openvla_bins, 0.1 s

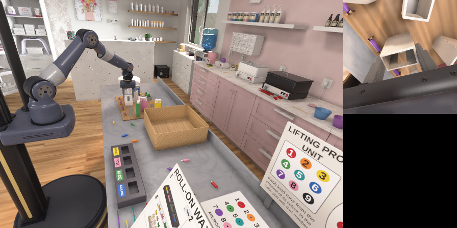R -335 -143 1401, -7 88 47, 98 -1 17, 57. Base. Camera 645, 7 -88 -47

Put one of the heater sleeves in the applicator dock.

130 123 118 127 131 130 107 128 128 128
